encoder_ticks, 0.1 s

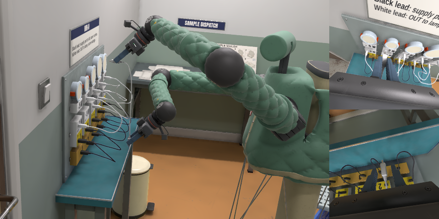R joints 87 15 -92 115 42 -96 97, 707 159 885, 70 1 -71, -2 100 0, 37. L joints 133 44 -106 112 82 -74 -111, 779 161 1242, 71 0 -71, 0 -100 0, 12. Torso joints 524. Base. Camera 524 1734 1591, 3 -94 -33, -100 -6 8
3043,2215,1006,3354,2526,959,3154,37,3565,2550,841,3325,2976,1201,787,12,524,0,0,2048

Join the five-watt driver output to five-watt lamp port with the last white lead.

3042,2215,1006,3350,2523,963,3151,37,3565,2550,842,3326,2976,1201,787,0,524,0,0,2048
